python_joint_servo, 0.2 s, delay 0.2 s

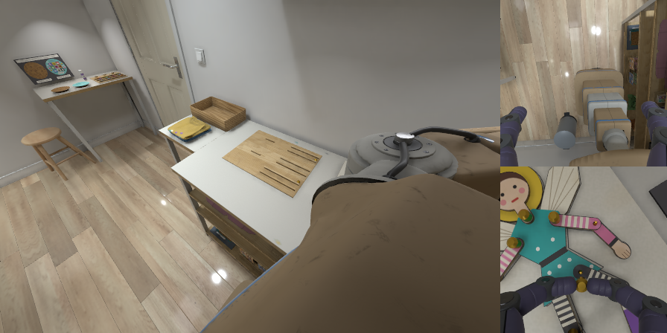R joints 78 140 -117 118 -57 -27 -82, -88 -631 47, -18 -28 -94, -84 54 0, 9, tips 0 -15 130, 0 10 130. L joints 155 -1 -137 81 -58 70 -107, 378 143 412, 0 0 -100, 0 -100 0, 126, tips 0 75 146, 0 -74 147. Torso joints 512. Base. Head -50 45. Camera 61 -65 584, 46 -54 -71, -77 -64 -1
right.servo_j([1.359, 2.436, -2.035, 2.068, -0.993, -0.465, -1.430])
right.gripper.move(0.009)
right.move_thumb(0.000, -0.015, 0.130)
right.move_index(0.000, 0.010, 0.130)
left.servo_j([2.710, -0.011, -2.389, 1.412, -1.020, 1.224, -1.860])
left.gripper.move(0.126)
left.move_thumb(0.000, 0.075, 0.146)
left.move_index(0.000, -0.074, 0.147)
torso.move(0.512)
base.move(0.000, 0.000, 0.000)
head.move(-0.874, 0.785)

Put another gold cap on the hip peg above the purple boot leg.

right.servo_j([1.360, 2.439, -2.037, 2.066, -0.989, -0.464, -1.435])
right.gripper.move(0.000)
right.move_thumb(0.000, -0.011, 0.127)
right.move_index(0.000, 0.004, 0.126)
left.servo_j([2.714, -0.008, -2.383, 1.418, -1.022, 1.223, -1.856])
base.move(0.001, 0.000, 0.000)
head.move(-0.871, 0.785)
